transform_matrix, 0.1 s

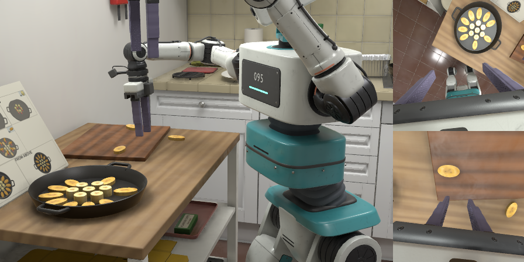R 319 -476 84, -5 5 -100, -66 -75 0, 49. L 440 -19 405, 0 0 -100, 0 -100 0, 128. Base. Camera 804 1228 556, -36 -90 -26, -93 37 -1
right matrix: 0.749 -0.661 -0.048 0.319 -0.659 -0.751 0.048 -0.476 -0.068 -0.004 -0.998 0.084; gripper: 0.049
left matrix: 1.000 0.000 -0.001 0.440 0.000 -1.000 -0.001 -0.019 -0.001 0.001 -1.000 0.405; gripper: 0.128
base: 0.000 0.000 0.000

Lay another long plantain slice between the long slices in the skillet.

right matrix: 0.746 -0.661 -0.085 0.278 -0.656 -0.751 0.077 -0.507 -0.115 -0.002 -0.993 0.084
left matrix: 1.000 0.000 0.000 0.440 0.000 -1.000 0.000 -0.019 0.000 0.000 -1.000 0.405
